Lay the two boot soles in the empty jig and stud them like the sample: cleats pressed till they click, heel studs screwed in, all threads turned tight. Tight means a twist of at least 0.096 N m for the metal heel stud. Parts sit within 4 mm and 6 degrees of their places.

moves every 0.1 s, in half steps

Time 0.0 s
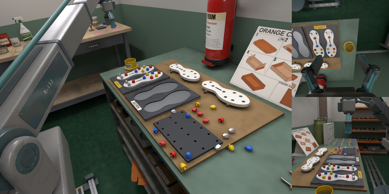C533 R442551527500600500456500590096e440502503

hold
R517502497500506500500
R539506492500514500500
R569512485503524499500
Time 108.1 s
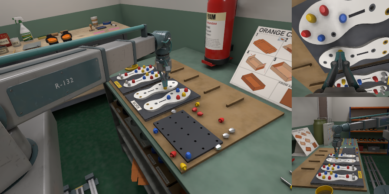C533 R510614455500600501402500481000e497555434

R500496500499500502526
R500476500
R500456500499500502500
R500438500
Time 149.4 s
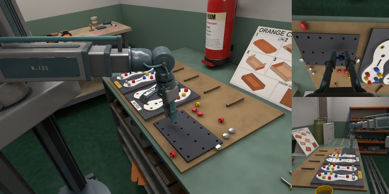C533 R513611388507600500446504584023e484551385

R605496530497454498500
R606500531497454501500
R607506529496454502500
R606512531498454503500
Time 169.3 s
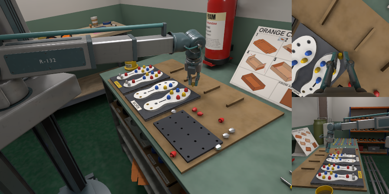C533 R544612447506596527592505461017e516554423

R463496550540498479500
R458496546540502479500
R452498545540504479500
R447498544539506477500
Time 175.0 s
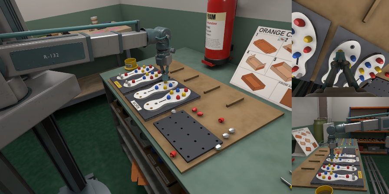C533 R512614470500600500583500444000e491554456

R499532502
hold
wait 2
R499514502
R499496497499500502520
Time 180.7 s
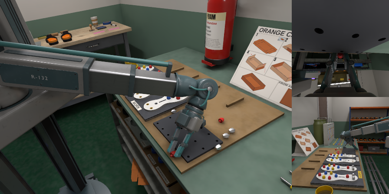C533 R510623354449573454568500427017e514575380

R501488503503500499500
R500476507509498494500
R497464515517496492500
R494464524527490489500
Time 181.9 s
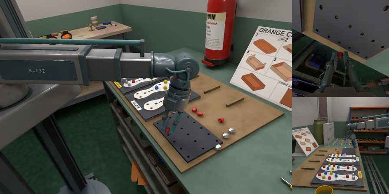C533 R506612372472596491584519449017e498555378

R491492558539482485500
R489492557540482483500
R488494559540482483500
R488494559540484483500
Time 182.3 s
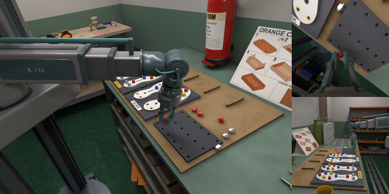C533 R505611382482598511591521463017e491552377

R488496562540484483500
R488496562538484482500
R487498563539484480500
R487498563539486480500
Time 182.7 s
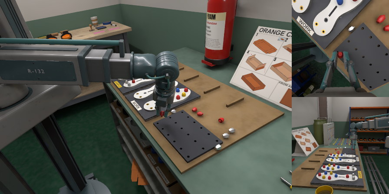C533 R503610392489595529595518475017e484553376

R486498565540488479500
R485500567540488479500
R486502569540488479500
R485504571540490479500
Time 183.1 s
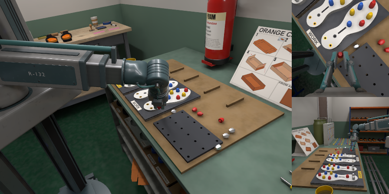C533 R500610405499585553599510487017e477556375

R485506574539492480500
R483510573539494480500
R485514571535496482500
R488518554527496489500
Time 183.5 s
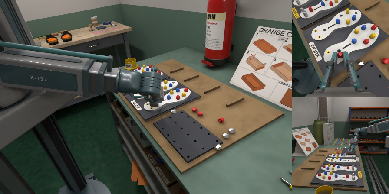C533 R497612418505571570600501492017e471564377

R492520538514496497500
R494514520
R497508508502498501500
R499502502
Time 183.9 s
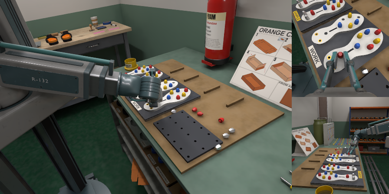C533 R497614421504568573600500494017e470568379

hold
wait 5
R500506500
R500512500
R500514500
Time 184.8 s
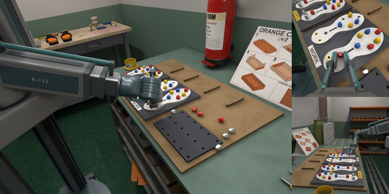C533 R497615421504568573600500494017e470569379

R500512500
R500508500
R500508500
hold
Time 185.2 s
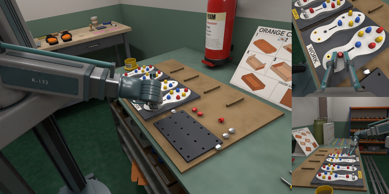C533 R497617421504568573600500494017e470570379

hold
R500502500500500500510
R500502500499500502509
hold
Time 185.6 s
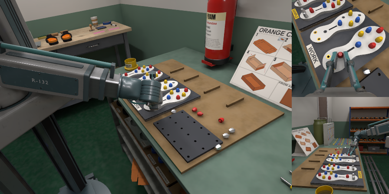C533 R496617421504568573600500494018e470570379

hold
hold
hold
R503502499497500501500
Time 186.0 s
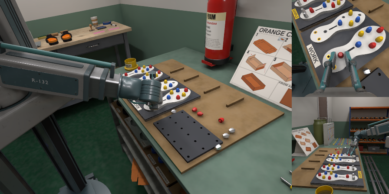C533 R496617421504568573600501494026e470570379

R502494501486500500500
R501486503470500502500
R499478504458500502500
R499474504456500502500
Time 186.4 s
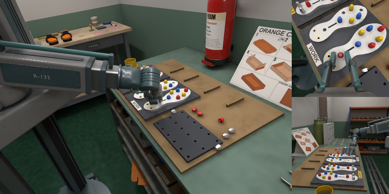C533 R496615422503580560600501494026e471564384

R499474504454500501500
R501478506453500503474
R501486506453500503500
R501494506455500504500
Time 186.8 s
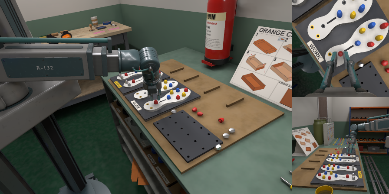C533 R497611422502593536600500494012e471555395

R499500504456500502500
R501502506456500502500
R501504506454500501500
R502504504456500502500
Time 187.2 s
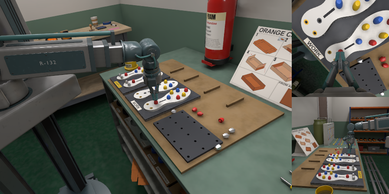C533 R497612423501600510600500494000e473552408

R501508503470500502500
R499512502484500502500
R500516500
R500518500
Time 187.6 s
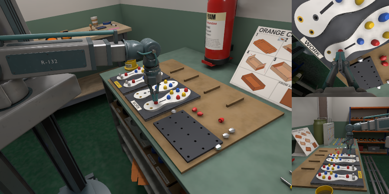C533 R497614424500600500600500494000e474553415

R500520500
R500524500
R500528500
R500534500
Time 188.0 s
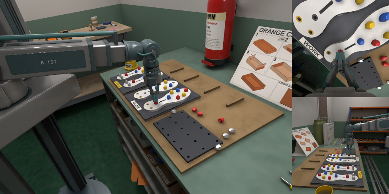C533 R497614424500600500600500494000e474554415

hold
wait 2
R500514500
R503496499499502502526
R516480494497506501500
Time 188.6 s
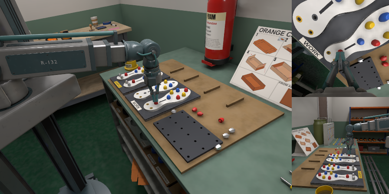C533 R497614424500600500600500494000e473554415

R535464482496512499500
R564458468492522502500
R589464455485530505500
R605476449482536510500
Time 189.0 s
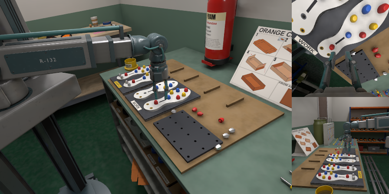C533 R506608419499600495599500483032e483549414

R609484447479538510500
R607490446478538512500
R605494445478538512500
R604498446478538512500
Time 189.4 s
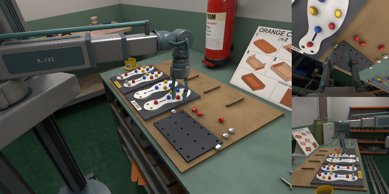C533 R524606410490598484592503461032e506548412

R604502446477536514500
R603506448475536512500
R602512447474534514500
R600516449474534514500
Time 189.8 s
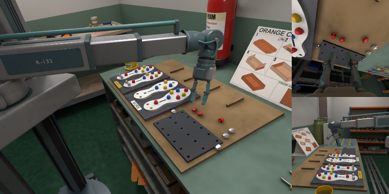C533 R542607401478594474581503441032e531551410

R597522451474534514500
R586530456476530515500
R573536462479526515500
R551536473485518512500
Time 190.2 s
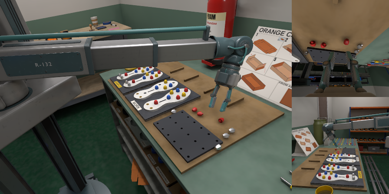C533 R558611392464587467568500427032e554559407

R529532485
R512522493
R504510498
hold
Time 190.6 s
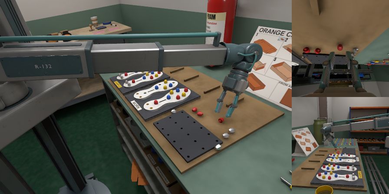C533 R561616390460585465565500424032e560564406

hold
hold
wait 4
R500518500500508500500
R500534500500516500500
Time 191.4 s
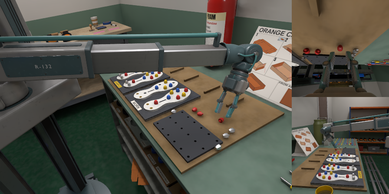C533 R561617391459585466564500423032e560564406

R500542500499516502500
R500536500
R498526499
R498516499
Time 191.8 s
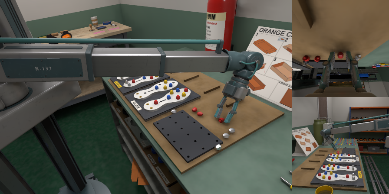C533 R561623390457584468559500419032e562570405

R500508500
hold
R500502500501500498468
hold
hold
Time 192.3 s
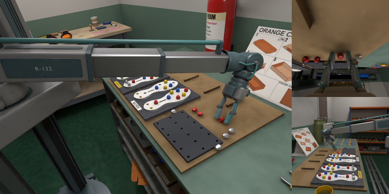C533 R561623390457585469559500419029e561571405

hold
hold
hold
hold
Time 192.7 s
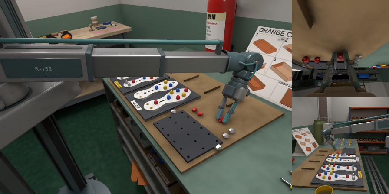C533 R561623391457585469559500419017e561571405

hold
R500496500
R500488500502498501500
R494470506510494499500
R483452515520488499500
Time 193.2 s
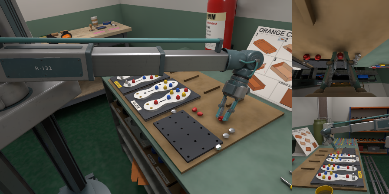C533 R561620391458586470561502420017e561569404

R460440531536476500500
R438440548551464502500
R419446562560456503500
R407458569564452504500
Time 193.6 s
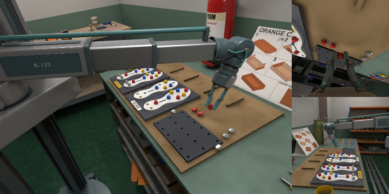C533 R550610399462592488576524439017e550557403

R403468572565450502500
R401474574564450501500
R400480576565450499500
R400486576566450498500
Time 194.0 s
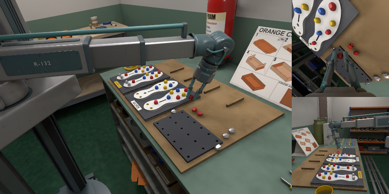C533 R533606412461592512589540477017e533552402

R399492575565450495500
R398494576565450495500
R398498576567452493500
R398500576567454493500
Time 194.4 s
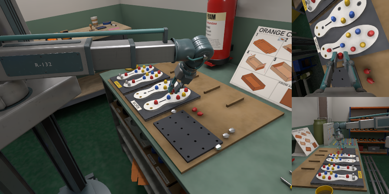C533 R515605425458584534591538520017e517554402

R398506576566456490500
R399510575566458490500
R399516575566462490500
R401522571565464492500
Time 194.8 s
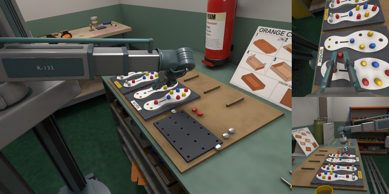C533 R498607438451569553583518553017e503561403

R412530565559470493500
R428536551551478495500
R454538534533486500500
R472534520
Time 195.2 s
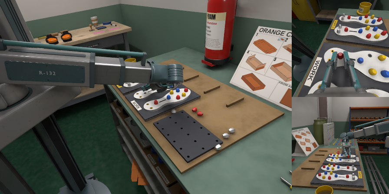C533 R486613447445554564576500565017e494574405

hold
R496510502499498502500
R498504499499500502500
R500502500
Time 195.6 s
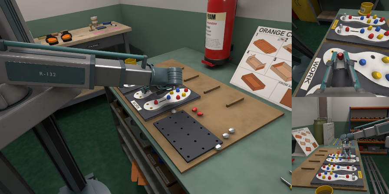C533 R485615448444553564575500566017e494577406

hold
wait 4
R500504500
R501508498
R501512498
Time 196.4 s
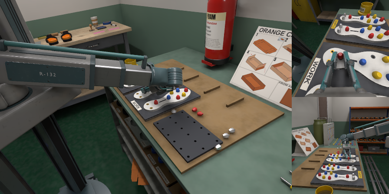C533 R485615448444553564575500566017e494577406

R500510500
R500510500
R500510500
hold
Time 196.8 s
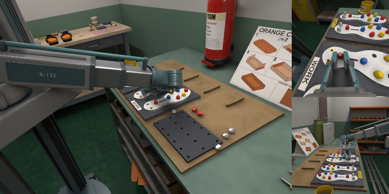C533 R485617448444553564575500566017e494579406

hold
hold
R500502500500500500510
R500502500500500500509
hold
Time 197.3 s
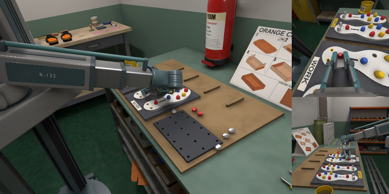C533 R485617448444552564575500566019e494579406

hold
hold
hold
R500496500492500495500
R499488502479500484500
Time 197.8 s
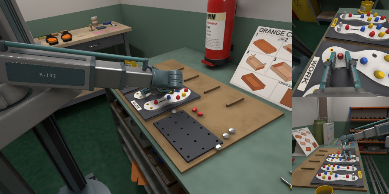C533 R485617448444553564575500566026e494579406

R499480502471500474500
R496474502466500468500
R498474503464500467500
R498474503463500469500
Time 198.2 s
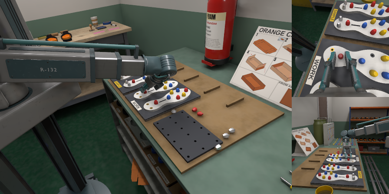C533 R485614448455573552575500566026e488566411

R498480503463500469474
R496488502463500469500
R496496502464500467500
R498500503464500467500
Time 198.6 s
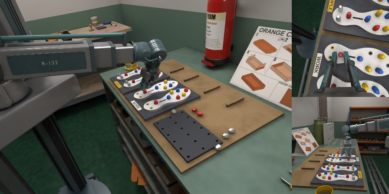C533 R485611448470589533575501566014e479556420

R498502503464500467500
R498502503464500467500
R496502502466500468500
R495502504466500468500
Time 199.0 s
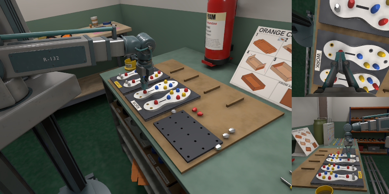C533 R484611449488598513575500566000e469552429

R498506503471500474500
R498512503482500484500
R500516500
R500518500
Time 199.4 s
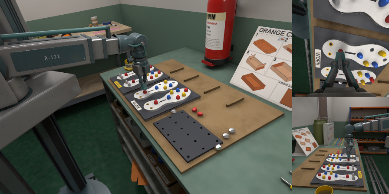C533 R484613449500600500575500566000e463553436

R500520500
R500520500
R500524500499500502500
R500530500
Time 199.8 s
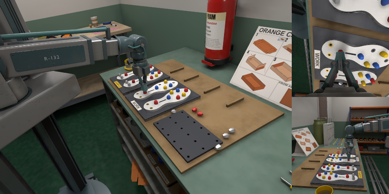C533 R484614449501600500575499566000e463554436

R500532500
hold
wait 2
R500514500
R504496498499500502526
